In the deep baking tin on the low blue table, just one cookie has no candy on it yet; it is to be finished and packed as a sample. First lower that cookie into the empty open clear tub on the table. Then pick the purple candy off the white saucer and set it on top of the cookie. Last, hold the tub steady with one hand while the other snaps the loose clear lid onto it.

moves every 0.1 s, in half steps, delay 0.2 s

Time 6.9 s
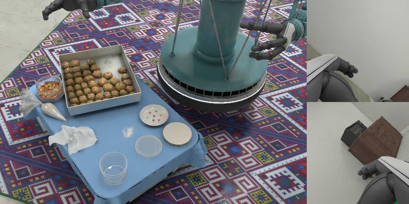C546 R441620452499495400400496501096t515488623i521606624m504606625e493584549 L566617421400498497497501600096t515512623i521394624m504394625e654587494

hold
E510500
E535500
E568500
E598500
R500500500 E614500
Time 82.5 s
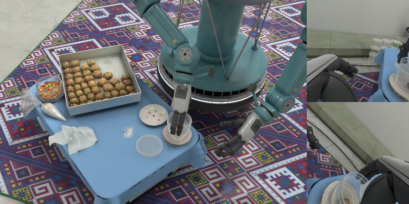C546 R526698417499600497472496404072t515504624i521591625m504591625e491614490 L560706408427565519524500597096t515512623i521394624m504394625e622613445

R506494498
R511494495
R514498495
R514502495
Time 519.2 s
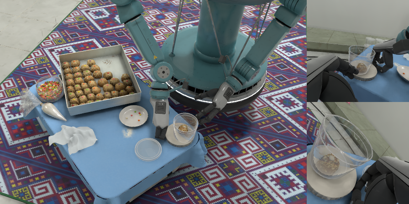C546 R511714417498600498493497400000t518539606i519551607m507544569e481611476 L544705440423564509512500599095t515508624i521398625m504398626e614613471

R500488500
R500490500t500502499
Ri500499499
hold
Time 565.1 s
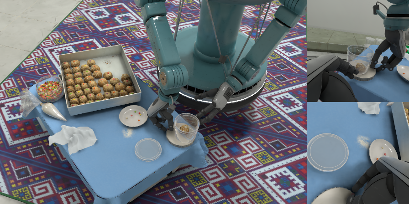C546 R516709420542589484417545532004t515533625i516560625m506544574e500613477 L544705440423564509512500599095t515508624i521398625m504398626e614613471

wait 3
Ri500501500
hold
Ri500502500
Ri499502501
hold
hold
R500502503
Ri499502500
hold
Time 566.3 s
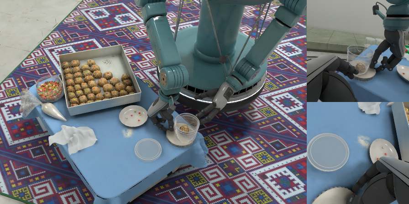C546 R517709420542589484417545532003t515533625i516559626m506544574e501613477 L544705440423564509512500599095t515508624i521398625m504398626e614613471

Ri499503500
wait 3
Ri499503501
hold
Ri499504501
hold
hold
Rt500503500i500499501
Rt500503499i500499499m500500499
Ri500498499m500500498
Rt500503499i500498499
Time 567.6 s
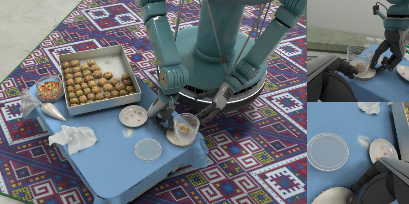C546 R516709420542589484417545532002t515534625i516559626m506544574e500613477 L544705440423564509512500599095t515508624i521398625m504398626e614613471

hold
R500498500m500499499
hold
hold
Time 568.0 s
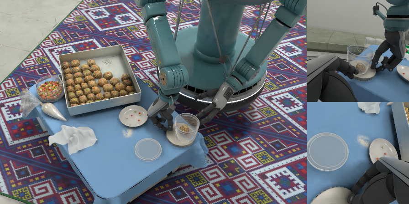C546 R517709421542589484417545532000t515537624i516557625m507544572e501613477 L544705440423564509512500599095t515508624i521398625m504398626e614613471

hold
hold
hold
hold
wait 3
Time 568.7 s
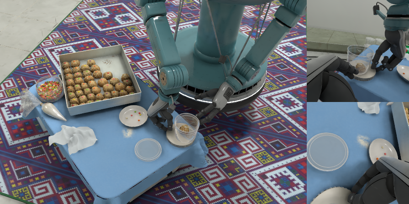C546 R517709421542589484417545532000t515537624i516557625m507543572e500613477 L544705440423564509512500599095t515508624i521398625m504398626e614613471

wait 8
Rt500501500i500499500m500500499
hold
Rm500500498
hold
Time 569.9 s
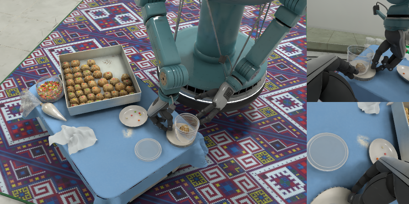C546 R517709421542589484417545532000t516538624i516557625m507543571e500613477 L544705440423564509512500599095t515508624i521398625m504398626e614613471

hold
hold
hold
hold
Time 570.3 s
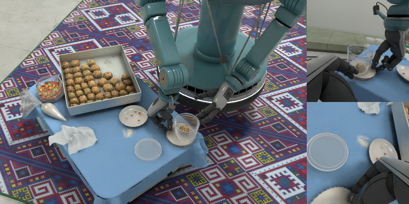C546 R517709421542589484417545532000t515538624i516556625m507543570e500613477 L544705440423564509512500599095t515508624i521398625m504398626e614613471

R500498500
R500496500
R498494501
R498492501
R498490501
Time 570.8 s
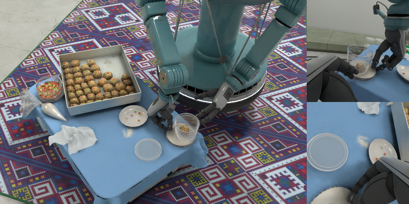C546 R516709421542589484417545532000t515538624i516556625m507543570e500613478 L544705440423564509512500599095t515508624i521398625m504398626e614613471

R498492501499500498500
hold
hold
hold
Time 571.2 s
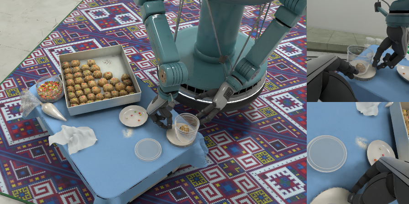C546 R516707421543589483417546532000t515538624i516556625m507543570e499614480 L544705440423564509512500599095t515508624i521398625m504398626e614613471

Rt500501500
Rt500499501i500501501m500500504
Rt500501500i500499500
Rt500499501i500501501
